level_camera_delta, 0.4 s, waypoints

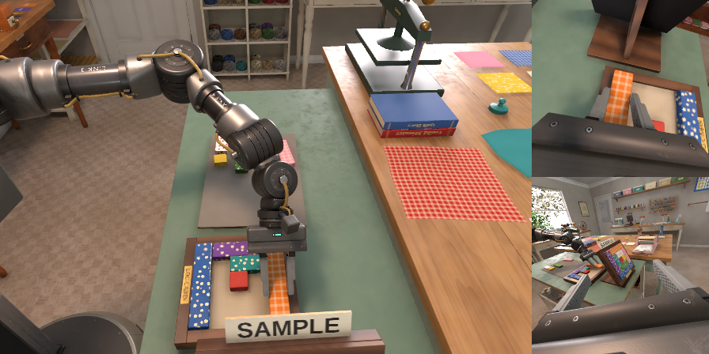R -303 389 -110, 86 7 51, 51 -12 -85, 110. L 24 614 335, 4 72 -69, -100 0 -6, 36. Base. Camera 681, 0 69 73, 100 0 0

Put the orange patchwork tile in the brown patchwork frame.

R500500500 L498510502500500500464 B500500500
